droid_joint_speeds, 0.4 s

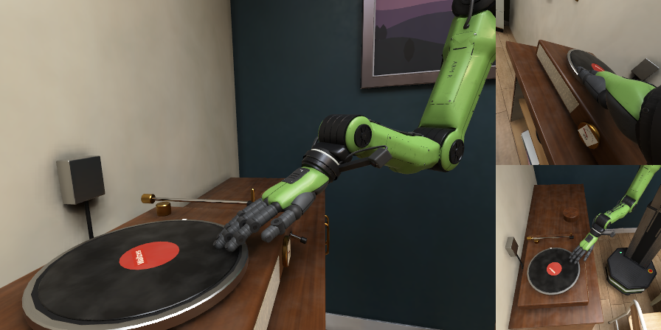R joints 18 4 88 -61 9, 615 -186 968, 15 3 -99, 98 -14 14, 29, tips 55 104 74, 27 143 97, 2 153 103, -17 144 99. Torso joints 864. Camera 846 126 1172, -47 -87 -16, -87 48 -5

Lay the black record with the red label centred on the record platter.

[0.01, -0.01, -0.02, 0.02, -0.02, 0.85, 0.000, 0.000, 0.000, 0.000, 0.000, 0.000, 0.003, 0.001, -0.003, 0.001, -0.004, 0.004, 0.000]
